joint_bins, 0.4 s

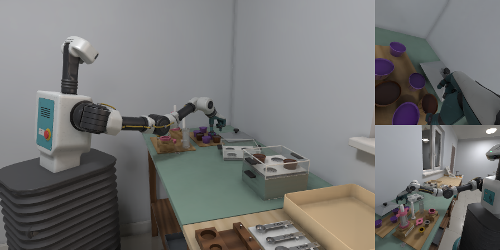R joints 80 0 38 -1 -63 2, 807 -237 75, 12 0 -99, 99 -3 12, 41, tips 15 8 124, 15 86 125, 6 44 74, -10 40 66, -22 40 59. Torso joints 199. Base. Camera -504 -1128 521, 74 63 -25, 65 -76 -1

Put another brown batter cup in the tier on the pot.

122 128 124 128 137 128 111 128 128 128 128 128 128 128 128 128 128 128 128 128 128 128 128 128 128 128
